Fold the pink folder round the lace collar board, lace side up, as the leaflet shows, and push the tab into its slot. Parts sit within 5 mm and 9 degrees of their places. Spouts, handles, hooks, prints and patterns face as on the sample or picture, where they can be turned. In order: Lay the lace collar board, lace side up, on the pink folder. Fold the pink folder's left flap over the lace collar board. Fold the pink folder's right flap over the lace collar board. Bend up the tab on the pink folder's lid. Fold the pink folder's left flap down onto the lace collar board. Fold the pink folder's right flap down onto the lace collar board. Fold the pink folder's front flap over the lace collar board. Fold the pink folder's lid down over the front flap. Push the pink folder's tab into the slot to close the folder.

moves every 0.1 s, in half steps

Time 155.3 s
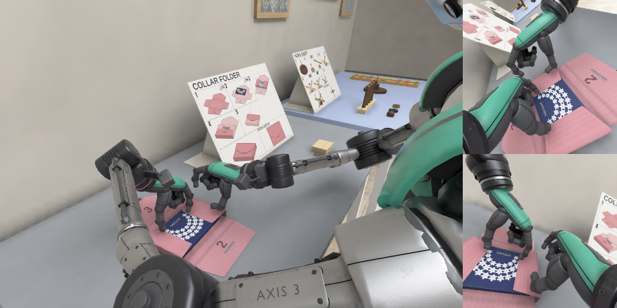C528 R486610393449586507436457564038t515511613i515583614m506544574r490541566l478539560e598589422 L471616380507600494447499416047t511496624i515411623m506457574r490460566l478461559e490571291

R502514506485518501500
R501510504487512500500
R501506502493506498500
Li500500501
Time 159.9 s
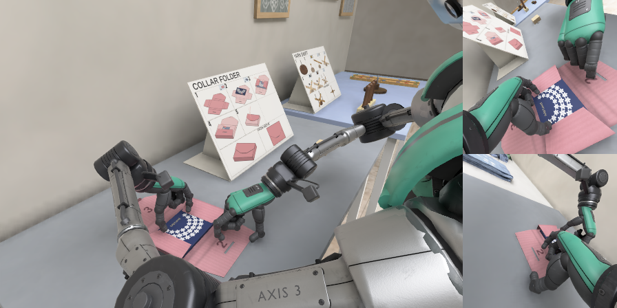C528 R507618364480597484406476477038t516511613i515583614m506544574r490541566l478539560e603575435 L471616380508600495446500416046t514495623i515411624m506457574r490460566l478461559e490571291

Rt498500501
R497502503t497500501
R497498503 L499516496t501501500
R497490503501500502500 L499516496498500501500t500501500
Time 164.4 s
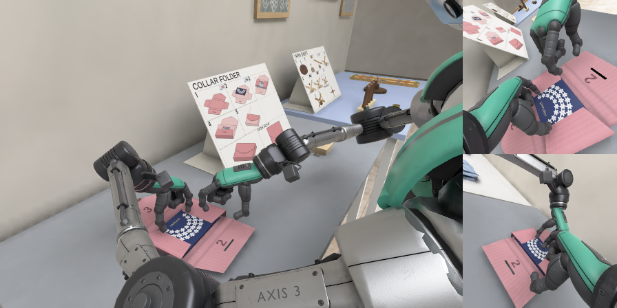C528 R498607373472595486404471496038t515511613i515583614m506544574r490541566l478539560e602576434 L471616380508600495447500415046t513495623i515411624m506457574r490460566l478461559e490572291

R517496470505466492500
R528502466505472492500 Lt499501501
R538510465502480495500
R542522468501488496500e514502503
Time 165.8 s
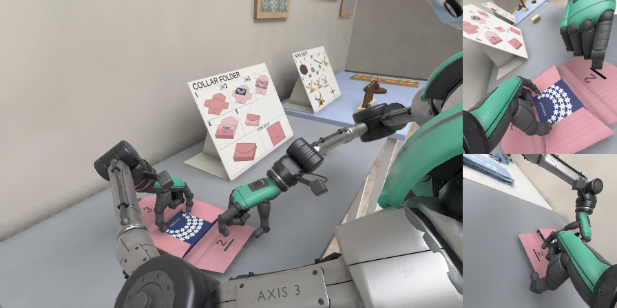C528 R509614363479597484406476476038t515511613i515583614m506544574r490541566l478539560e604574435 L471616380508600494446500416047t513496623i516411623m506457574r490460566l478461559e490571291

Li499500501
R498502501
R497510503 L499508496
R495516504 L499502496
R496518506 L499500496
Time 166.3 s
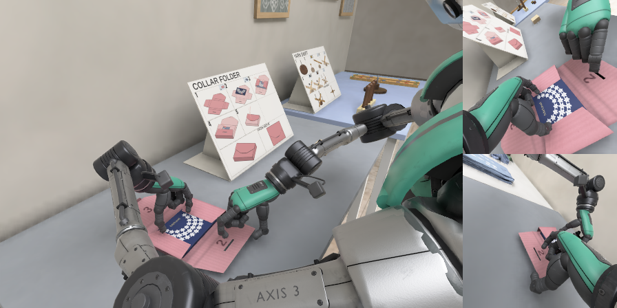C528 R508616364480597484406476476038t515511613i515583614m506544574r490541566l478539560e605575435 L471616380508599494446500416048t513496623i515410624m506457574r490460566l478461559e490571291

R497514503 L497498499
L499496498t501499501
R500502500 Lt501499500
hold
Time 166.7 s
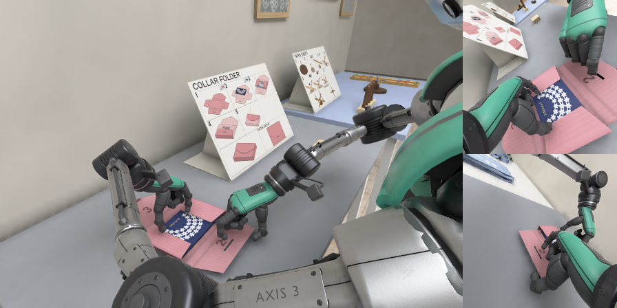C528 R508617364479597484406476476038t515511613i515583614m506544574r490541566l478539560e605575435 L471616379508599494446499416047t514496624i515411624m506457574r490460566l478461559e490571291

L500502500i500500499
hold
Lt498500500
Lt499500500
Lt501500500
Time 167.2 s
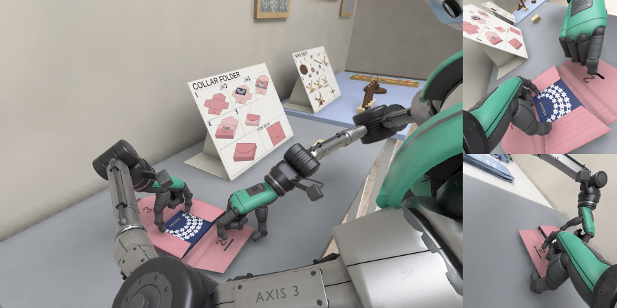C528 R508617364479597484406476476038t515511613i515583614m506544574r490541566l478539560e605575435 L471616379508600494446499416046t514496623i515411623m506457574r490460566l478461559e490571291

Lt501500500
hold
hold
R502498499 L502498499
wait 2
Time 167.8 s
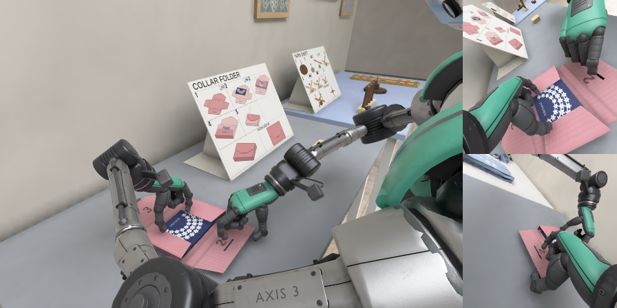C528 R508617364479597484406476476038t515511613i515583614m506544574r490541566l478539560e605575435 L471616379508600494446499416046t514495623i515411623m506457574r490460566l478461559e490571290

hold
L501508502
R500500500 L501512502
R494500502501500502500 L500510500t499500500
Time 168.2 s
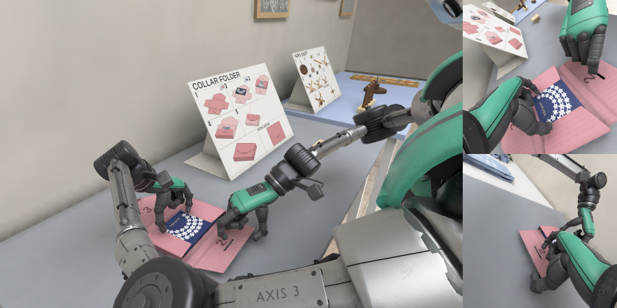C528 R508617364479597484406476476038t515511613i515583614m506544574r490541566l478539560e605575435 L471616380508600494446499416047t514496623i515411623m506457574r490460566l478461559e490571291

R489498506499500504500
R490488508501502508500
R492478507503504514500 L500508500
R488464509503508514500 Lt498500499
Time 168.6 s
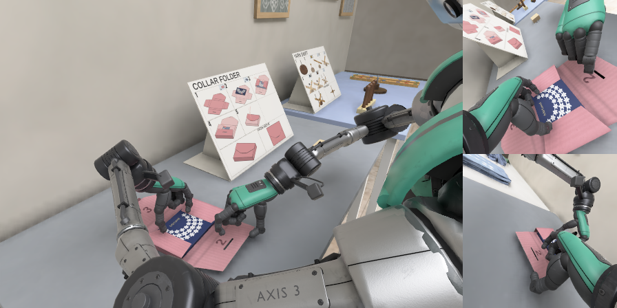C528 R506615365473595485407470477038t515510613i515583614m506544574r490541566l478539560e606576435 L471616380507600494447499415047t514496623i515411623m506457574r490460566l478461559e490571291

R481452513502510512500
R473448520502514510500 Li500500501
R466450525500520511500t499501500
R460456530500528513500 Lt500499500i501500501
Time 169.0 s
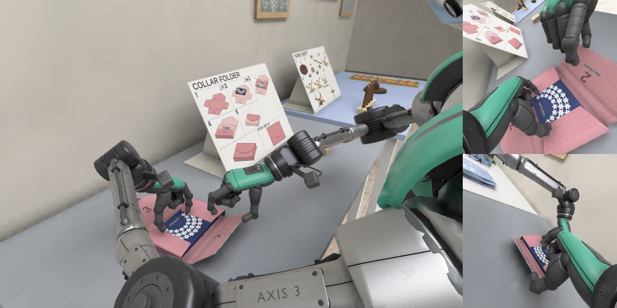C528 R501604369464593489408463487038t516510613i515583614m506544574r490541566l478539560e605576434 L471616380508600494447499415047t512496622i514411624m506457574r490460566l478461559e490571291

R457466535498532513500e478514487 Lt501499500
R464480534498530511500t498501500 Li501499500
R471492532496524508500t498501500
R477496530496522506500 Lt500499501
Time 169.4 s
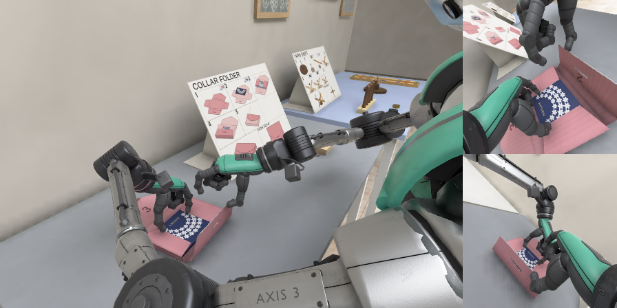C528 R493598376456590496410456507037t516511613i515583614m506544574r490541566l478539560e602579432 L471616380508600495447500415046t513495622i515411624m506457574r490460566l478461559e490572291

R479498531495522508500 Lt499500501i501500500
R481504530495524508500t498500500
R484512531496524506500 Lt499500500
R486516531496524506500
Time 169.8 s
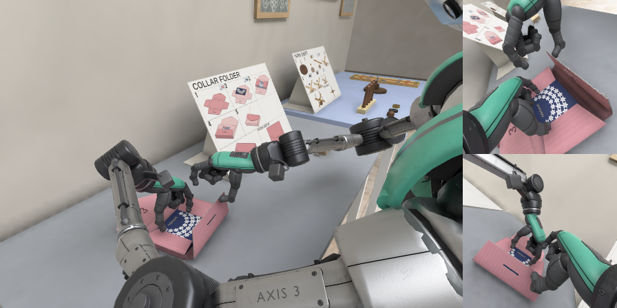C528 R489599383451587501415453524038t515511613i515583614m506544574r490541566l478539560e601583429 L471616380508600494446499416046t512495623i516411624m506457574r490460566l478461559e490572291

R486516531494526506500
R487528535491530505500
R488538536489532504500e496524476
R487538530486532503500e493522475 Li500501499
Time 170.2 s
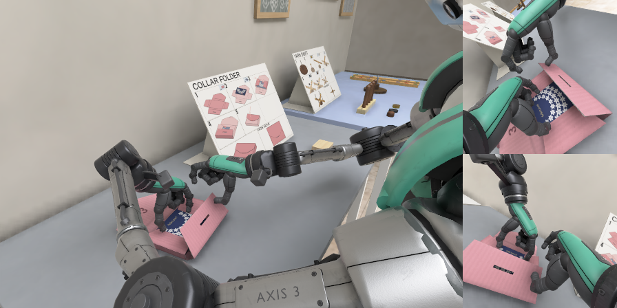C528 R486604390449586506425452545038t514511613i515583614m506544574r490541566l478539560e601588424 L471616380508600494447499416046t511495623i516410624m506457574r490460566l478461559e490572291

R491534522484532504500e492524471 Li499501499
R497524514484528502500 Li499501500
R501518508484522502500
R502514506485516501500t500500501 Li500500501
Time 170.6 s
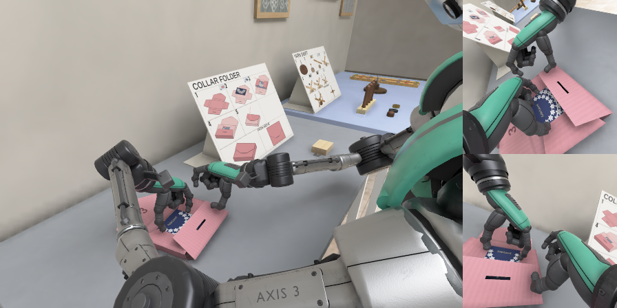C528 R485610394448585505437458565037t514511613i515583614m506544574r490541566l478539560e600592419 L471616380508600494446499416046t511495623i515411624m506457574r490460566l478461559e490572291

R502514506489512498500
R501512504493508498500 Lt500500501
Rt499498501 Li500499500
Rt499497501
